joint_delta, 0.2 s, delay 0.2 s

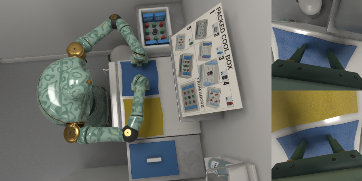R joints 122 8 -97 91 -109 102 -41, 512 21 21, 1 0 -100, -100 -1 -1, 69. L joints 105 45 -77 111 -133 126 111, 514 197 20, -1 0 -100, 100 0 -1, 70. Torso joints 155. Base. Camera 470 -246 1277, 1 21 -98, 100 -5 0

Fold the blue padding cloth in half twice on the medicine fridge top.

R496500498500498496502500 L495499499500498496503500
